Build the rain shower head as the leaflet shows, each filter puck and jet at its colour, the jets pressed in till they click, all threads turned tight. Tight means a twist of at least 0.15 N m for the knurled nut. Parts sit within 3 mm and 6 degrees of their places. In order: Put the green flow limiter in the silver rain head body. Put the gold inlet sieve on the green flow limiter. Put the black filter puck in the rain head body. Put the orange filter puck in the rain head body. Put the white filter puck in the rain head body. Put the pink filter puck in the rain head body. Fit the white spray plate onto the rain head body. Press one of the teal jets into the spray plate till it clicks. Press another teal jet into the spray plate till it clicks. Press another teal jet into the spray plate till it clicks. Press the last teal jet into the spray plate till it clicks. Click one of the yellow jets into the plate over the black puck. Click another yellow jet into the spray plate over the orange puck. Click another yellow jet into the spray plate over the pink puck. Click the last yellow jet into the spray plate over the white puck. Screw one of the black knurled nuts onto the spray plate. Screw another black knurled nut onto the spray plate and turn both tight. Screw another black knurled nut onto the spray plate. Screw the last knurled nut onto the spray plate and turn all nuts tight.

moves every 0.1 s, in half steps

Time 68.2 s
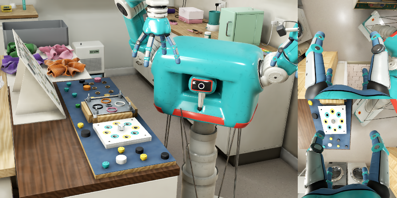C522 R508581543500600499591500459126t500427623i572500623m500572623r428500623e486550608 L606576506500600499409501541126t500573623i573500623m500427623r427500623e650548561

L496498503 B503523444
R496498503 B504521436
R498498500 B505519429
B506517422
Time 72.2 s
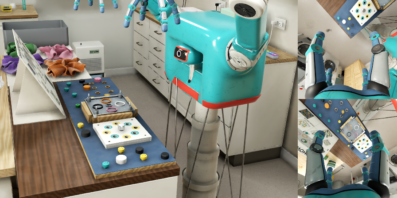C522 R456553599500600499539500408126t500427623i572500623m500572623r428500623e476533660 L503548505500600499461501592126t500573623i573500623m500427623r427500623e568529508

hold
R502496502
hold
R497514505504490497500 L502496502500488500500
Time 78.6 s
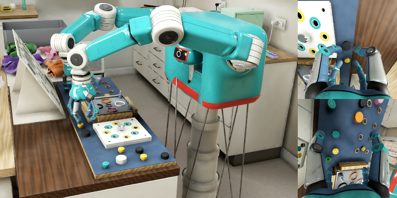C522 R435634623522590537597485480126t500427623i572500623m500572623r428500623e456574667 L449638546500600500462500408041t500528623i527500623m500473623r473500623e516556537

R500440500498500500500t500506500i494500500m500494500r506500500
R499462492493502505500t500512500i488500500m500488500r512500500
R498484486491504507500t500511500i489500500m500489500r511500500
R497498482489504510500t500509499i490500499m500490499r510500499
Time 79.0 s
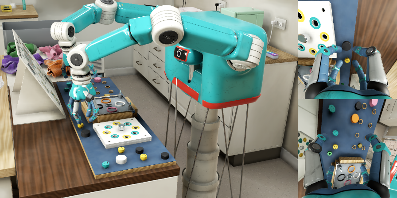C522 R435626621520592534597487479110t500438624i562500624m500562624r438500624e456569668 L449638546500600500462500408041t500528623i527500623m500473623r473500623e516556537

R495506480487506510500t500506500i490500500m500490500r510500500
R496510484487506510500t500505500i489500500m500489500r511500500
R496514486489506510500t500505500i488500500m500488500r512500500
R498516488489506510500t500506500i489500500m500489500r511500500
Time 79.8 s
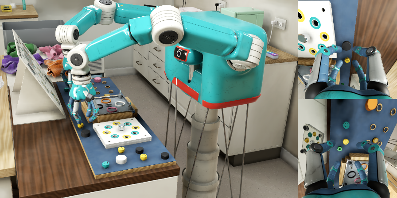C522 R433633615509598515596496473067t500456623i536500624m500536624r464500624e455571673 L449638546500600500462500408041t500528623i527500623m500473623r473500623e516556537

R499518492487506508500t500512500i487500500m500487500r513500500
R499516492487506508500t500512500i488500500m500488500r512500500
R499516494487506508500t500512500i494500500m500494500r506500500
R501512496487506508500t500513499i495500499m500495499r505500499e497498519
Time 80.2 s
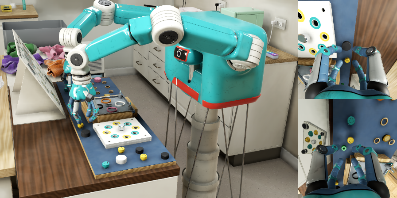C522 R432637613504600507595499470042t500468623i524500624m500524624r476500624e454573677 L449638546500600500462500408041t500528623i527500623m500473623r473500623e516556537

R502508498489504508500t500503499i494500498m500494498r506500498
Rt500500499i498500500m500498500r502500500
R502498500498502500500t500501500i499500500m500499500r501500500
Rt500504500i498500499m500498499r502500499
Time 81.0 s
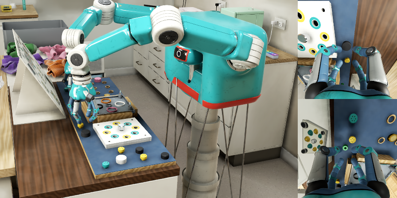C522 R432638612500600500596500471037t500474623i524500623m500524623r476500623e453572680 L449638546500600500462500408041t500528623i527500623m500473623r473500623e516556537

R511498506500470500500
R509498507500470500500t500502499i497500499m500497499r503500499
R509498507500468500500t500504499i495500499m500495499r505500499
R507500505500472500500t500501500i499500500m500499500r501500500
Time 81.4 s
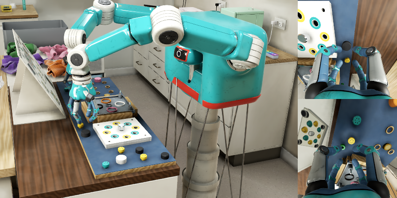C522 R434639613500600500600500494038t500474623i525500622m500525622r475500622e453573682 L449638546500600500462500408041t500528623i527500623m500473623r473500623e516556537

hold
R502498500500496500500i502500501m500502501r498500501
R502496500
hold
hold
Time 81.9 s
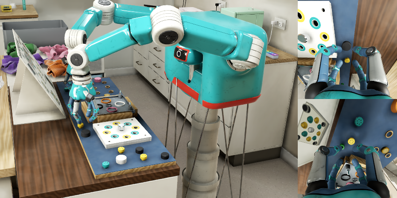C522 R434639614500600500600500501039t500474623i526500623m500526623r474500623e453573682 L449638546500600500462500408041t500528623i527500623m500473623r473500623e516556537

R502524502
R502548502e497524496
R500550502e501522494
R500532500t500504500i496500500m500496500r504500500
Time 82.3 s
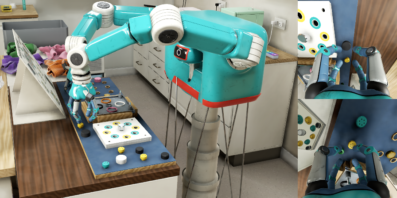C522 R434647614500600500600500501039t500474623i526500623m500526623r474500623e453576681 L449638546500600500462500408041t500528623i527500623m500473623r473500623e516556537

R502520500t500505500i495500500m500495500r505500500
R501516496t500505500i498500502m500495500r505500500
Rt500504500m500496500r504500500
R500518498i499500502
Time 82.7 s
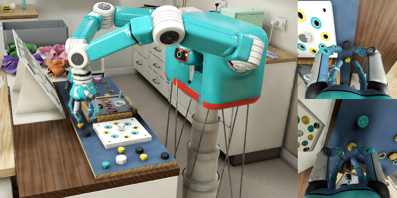C522 R434648613500600501600500501029t500479623i520500621m500521623r479500623e453577680 L449638546500600500462500408041t500528623i527500623m500473623r473500623e516556537

Rt500501500i503500502
R500496502i499500501
R504486501
R507484503i498500500
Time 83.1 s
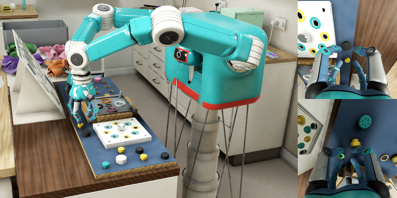C522 R434650613500600500600500501027t500480623i521500624m500520623r480500624e453578681 L449638546500600500462500408041t500528623i527500623m500473623r473500623e516556537

R512488510
R516494516
R514502512t500501500r502500499
R509508507t500496500i504500500m500504500r497500499
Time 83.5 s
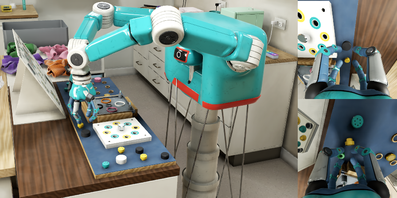C522 R436649616500600500600500501027t500480623i520500623m500520623r480500623e452577684 L449638546500600500462500408041t500528623i527500623m500473623r473500623e516556537

Rt500493500i506500500m500506500r494500499
Rt500493500i506500500m500506500r493500500
Rt500497500r496500501
R502498500
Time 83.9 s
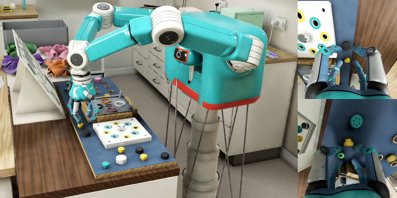C522 R436650616500600500600500501039t500473623i526500623m500526623r474500623e452578684 L449638546500600500462500408041t500528623i527500623m500473623r473500623e516556537

hold
R500498500
R495498497
R493496491
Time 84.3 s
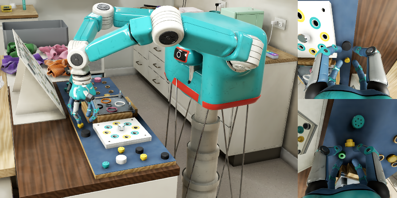C522 R435650615500600500600500501040t500473623i526500623m500526623r474500624e452578683 L449638546500600500462500408041t500528623i527500623m500473623r473500623e516556537

R490496487
R490496489
R495498495
hold
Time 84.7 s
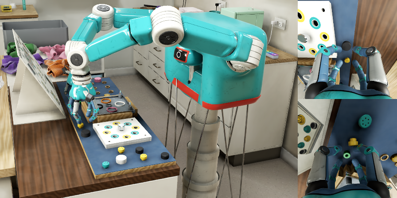C522 R434650613500600500600500501040t500473623i526500623m500526623r474500624e453579681 L449638546500600500462500408041t500528623i527500623m500473623r473500623e516556537

hold
hold
R502498500498492500500
R502498500498484500500t500505500i495500500m500495500r505500500
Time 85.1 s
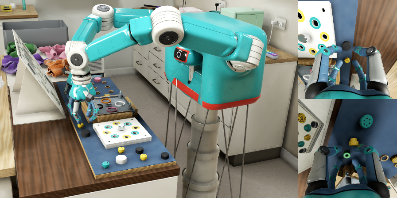C522 R434650613500600500600500505039t500474623i526500623m500526623r474500624e453579681 L449638546500600500462500408041t500528623i527500623m500473623r473500623e516556537

R500496500500488500500t500513500i488500500m500488500r513500500
Rt500513500i487500500m500487500r513500500
R502496500t500504499i494500498m500494498r506500498
Rt500504498i493500497m500493497r507500497
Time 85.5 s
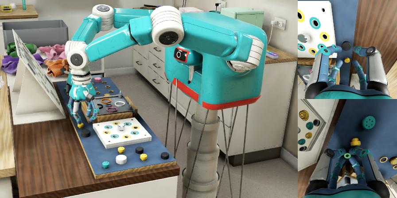C522 R434650613500600500600500508017t500485623i515500623m500515623r485500623e453579681 L449638546500600500462500408041t500528623i527500623m500473623r473500623e516556537

R502498502t500503499i497500499m500497499r504500499
Rt500504499i496500499m500496499r505500499
Ri496500499
Rm500496498
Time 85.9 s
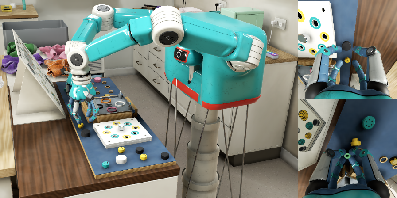C522 R434650613500600500600500508014t500486623i514500623m500514622r487500623e453579681 L449638546500600500462500408041t500528623i527500623m500473623r473500623e516556537

hold
hold
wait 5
R502496500
R502490500
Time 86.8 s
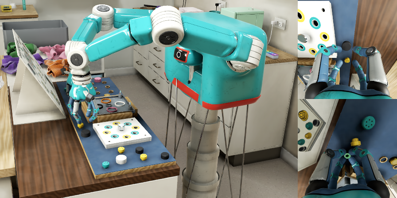C522 R434650613500600500600500508014t500486623i514500623m500513622r487500623e453579681 L449638546500600500462500408041t500528623i527500623m500473623r473500623e516556537

R502484500
R502480502
R502478502
R502472500
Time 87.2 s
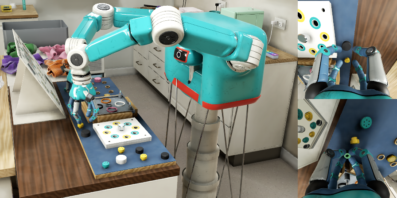C522 R434647613500600500600500508014t500486623i514500623m500513622r487500623e453577681 L449638546500600500462500408041t500528623i527500623m500473623r473500623e516556537

R504464497500502500500
R515450492500512500500e504468497
R530438484500522500500e507456491
R549434473500526500500
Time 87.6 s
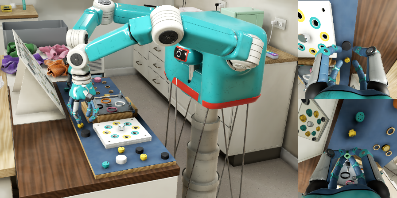C522 R437637611500600500600500500014t500486623i514500623m500513622r487500623e453571681 L449638546500600500462500408041t500528623i527500623m500473623r473500623e516556537

R564442465502528500500
R576462455500528500500
R586486449500528500500
R584500452500528500500
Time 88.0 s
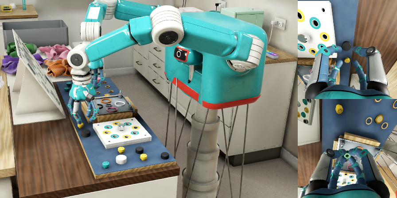C522 R450629603500600500598500481014t500486623i514500623m500513622r487500623e456566674 L449638546500600500462500408041t500528623i527500623m500473623r473500623e516556537

R575504457500528500500
R560508465500528500500e512496460
R545512475500526500500e511496466
R525508488500516500500
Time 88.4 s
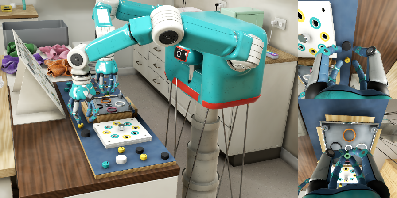C522 R465632594500600500591500459014t500486623i514500623m500513622r487500623e458565665 L449638546500600500462500408041t500528623i527500623m500473623r473500623e516556537

R510500497
hold
hold
R500524500
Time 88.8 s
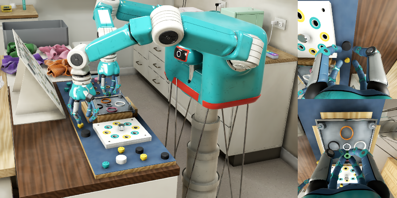C522 R466632594500600500591500457014t500486623i514500623m500513622r487500623e459565664 L449638546500600500462500408041t500528623i527500623m500473623r473500623e516556537

R500548500
R502544502i495501498m500497499r505501498
R502526502t500501499i497501498m500498499r504501498
R502512502t500501500i499500500m500499500r501500500
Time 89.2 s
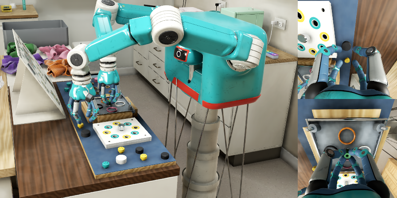C522 R466641594500600500590500457014t500486623i514500623m500514622r487500623e458570663 L449638546500600500462500408041t500528623i527500623m500473623r473500623e516556537

R502506502t500499500i501500500m500501500r499500500
Rt500498500i502500500m500502500r498500500
R502496500t500497500i504500500m500503500r496500500
R502482500t500495500i505500500m500505500r495500500
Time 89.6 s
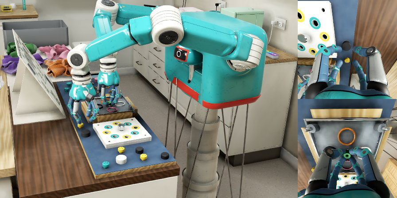C522 R466642594500600500591500457018t500484623i516500623m500515623r485500623e458570663 L449638546500600500462500408041t500528623i527500623m500473623r473500623e516556537

R503468504m500504500
R503458522506500497500t500489500i511500500m500511500r489500500
R504456540511500494500t500482500i518500500m500519500r482500500e499470520
R506452556515500494500t500476500i525500500m500525500r475500500
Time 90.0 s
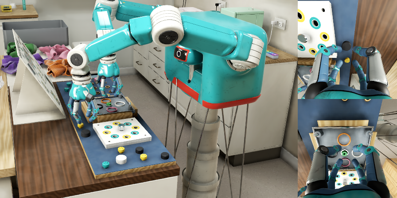C522 R466634598502600504590500457041t500472623i526500623m500526623r474500623e458566666 L449638546500600500462500408041t500528623i527500623m500473623r473500623e516556537

R508454568515500494500t500474500i527500500m500528500r472500500
R507460576515500494500t500474500i528500500m500528500r472500500
R507470580515500492500t500474500i528500500m500528500r472500500
R510478581515498492500t500481500i522500500m500521500r478500499
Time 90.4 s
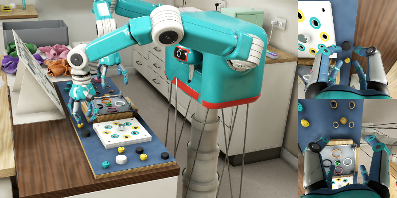C522 R468626616508598516591500457117t500434624i565500624m500565624r435500624e456560677 L449638546500600500462500408041t500528623i527500623m500473623r473500623e516556537

R510486583515498494500i513500499e498484555
R508498584515500494500t500496499e498492553
R508508584515500492500m500501500r499500500e498500553
R507514578515500492500
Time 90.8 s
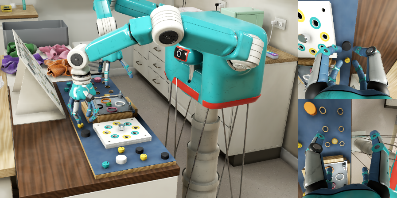C522 R470627634513596527591500458126t500428623i573500623m500573623r427500623e456559689 L449638546500600500462500408041t500528623i527500623m500473623r473500623e516556537

R506516570515500494500
R506516554515498494500
R506516540513498494500
R505510521509500495500
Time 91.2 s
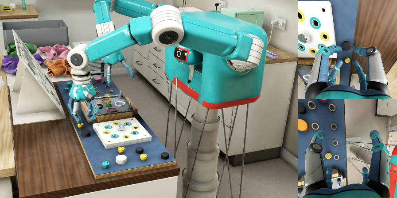C522 R470631645517592536591500459126t500427623i573500623m500573623r427500623e455561695 L449638546500600500462500408041t500528623i527500623m500473623r473500623e516556537

hold
hold
hold
R502516500
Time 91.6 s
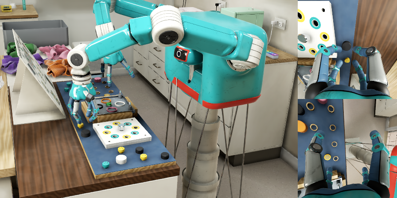C522 R470631645517591537591500458126t500427623i573500623m500573623r427500623e455562695 L449638546500600500462500408041t500528623i527500623m500473623r473500623e516556537

R502534500
R502544502
R500542502
R502536502e497514490
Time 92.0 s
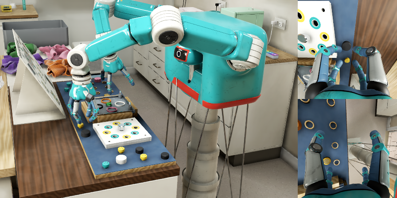C522 R470640645518591537591499458126t500427623i573500623m500573623r427500623e454567693 L449638546500600500462500408041t500528623i527500623m500473623r473500623e516556537

R502526502e497510496
R497512510e499506508
R493502521
R495494519
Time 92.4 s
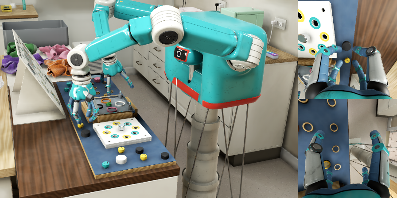C522 R469643647517591537591500458126t500427623i573500623m500573623r427500623e453568695 L449638546500600500462500408041t500528623i527500623m500473623r473500623e516556537

R501490508
R502478500
R500470498500502502500t500505500i496500500m500496500r505500500
R497476496495512509500t500513500i488500500m500488500r512500500
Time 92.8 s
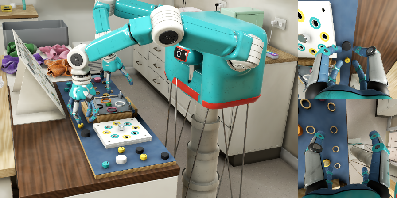C522 R469639648517592536590501457126t500431623i570500623m500570624r431500624e454566696 L449638546500600500462500408041t500528623i527500623m500473623r473500623e516556537

R493486491492522513500t500512500i488500500r511500500
R488492488490528516500t500510500i489500499m500490499r510500499
R486494486490528516500t500506500i489500499m500490499r510500499
R486494484490528516500t500504500i488500500m500489500r511500500
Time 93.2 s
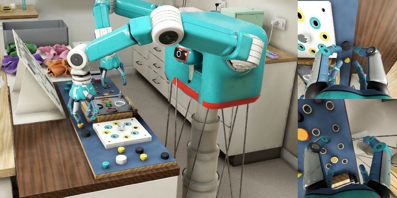C522 R466638645512596526580506440098t500444623i554500623m500555623r445500623e455564699 L449638546500600500462500408041t500528623i527500623m500473623r473500623e516556537

R486496484490530516500t500504500i487500500m500488500r512500500
R488496484488530514500t500505500i487500500m500488500r512500500
R486498484488530514500t500507500i488500500m500488500r512500500e503490510
R486498486488530512500t500509500i488500500m500488500r512500500
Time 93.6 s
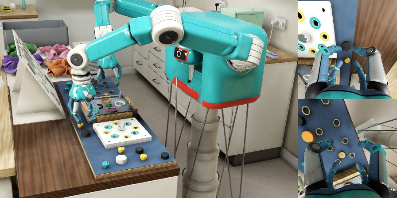C522 R463638641507598516563508423077t500451623i540500623m500541623r459500623e455563701 L449638546500600500462500408041t500528623i527500623m500473623r473500623e516556537

R486498484488530512500t500509500i488500500m500488500r512500500
R488500486487530510500t500509500i488500500m500488500r512500500
R488500488487530510500t500512500i489500500m500488500r512500500
R491502491487530510500t500512500i495500500m500495500r505500500
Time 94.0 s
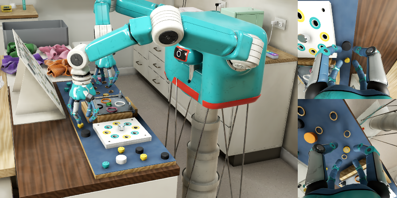C522 R459638637502600505544504410051t500464623i526500623m500528623r473500623e456562703 L449638546500600500462500408041t500528623i527500623m500473623r473500623e516556537

R495502493487528508500t500512500i496500500m500495500r506500500
R500500498490518503500t500505499m500497499r503500499
Rt500502499i493500498m500493498r507500498
Rt500504500i499500500m500498500r501500500
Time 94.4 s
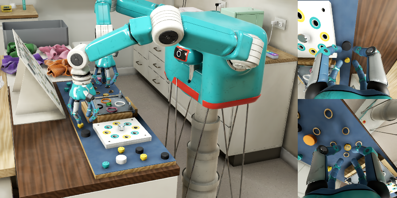C522 R459639637500600500534499406038t500472623i522500622m500522622r478500622e456563706 L449638546500600500462500408041t500528623i527500623m500473623r473500623e516556537

hold
Rt500504501
R502508500t500502499i497500499m500497499r503500499
R502536500t500501500i501500500m500501500r500500501
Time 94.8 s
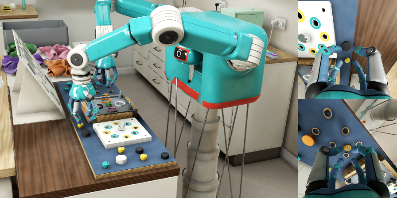C522 R459641637501600499534499406033t500476623i522500623m500522623r478500623e456563705 L449638546500600500462500408041t500528623i527500623m500473623r473500623e516556537

R502556500t500501500i501500500m500501500r499500500
R502550502e493522483
R502532502500500502500t500505500i496500500m500496500r505500500e496512486
R502516500t500505500r505500500
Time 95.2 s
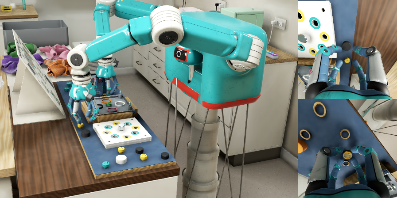C522 R459651636500600500534500406029t500479623i521500623m500522623r479500623e454568703 L449638546500600500462500408041t500528623i527500623m500473623r473500623e516556537

R502506502t500505500r505500500
Rt500504500i496500500m500496500r504500500
Rt500502499i498500499m500498499r503500499
Rt500503499i496500499m500496499r505500498
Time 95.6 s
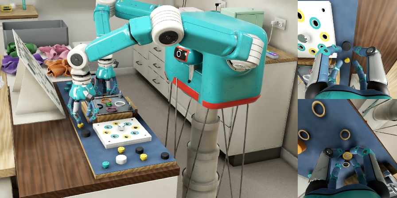C522 R459651637500600500534500406023t500483623i518500623m500519623r482500623e454568703 L449638546500600500462500408041t500528623i527500623m500473623r473500623e516556537

Rm500496499r505500498
Rm500496499
hold
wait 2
R502490500
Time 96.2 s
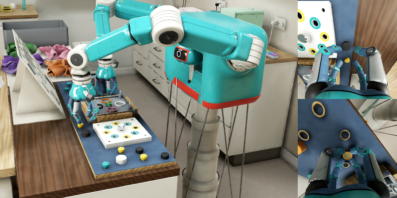C522 R459651637500600500534500406021t500483623i518500623m500518623r483500623e454568703 L449638546500600500462500408041t500528623i527500623m500473623r473500623e516556537

R502484500
R500474500
R501466494500496500500
R508458469500486500500
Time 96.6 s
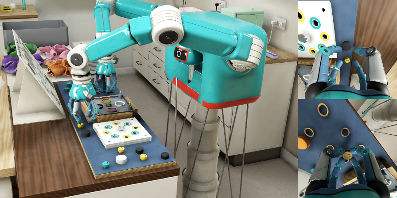C522 R459647636500600500535500406021t500483623i518500623m500518623r483500623e455566703 L449638546500600500462500408041t500528623i527500623m500473623r473500623e516556537

R512454442500478500500
R515450419500474500500
R515450409500472500500
R518460402500470500500e505488408
